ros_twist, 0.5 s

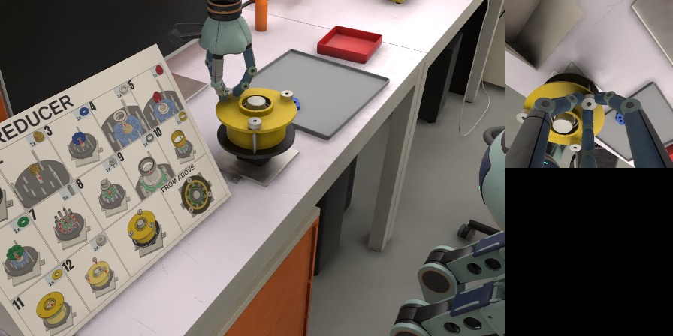R 522 177 141, 0 0 -100, 24 -97 0, 19, tips 0 -18 147, 15 10 147, -16 7 146. Base. Camera -3 918 657, 42 -67 -61, -85 -53 0

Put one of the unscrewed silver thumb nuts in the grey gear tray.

twist: {linear: {x: -0.001, y: 0.001, z: 0.003}, angular: {x: 0.00, y: 0.00, z: 2.09}}
gripper: {position: 0.003}
thumb: {thumb_x: 0.000, thumb_y: 0.005, thumb_z: -0.002}
index: {index_x: -0.007, index_y: -0.007, index_z: -0.006}
middle: {middle_x: 0.011, middle_y: -0.003, middle_z: -0.005}
cmd_vel: {linear: {x: 0.000, y: 0.000}, angular: {z: 0.000}}
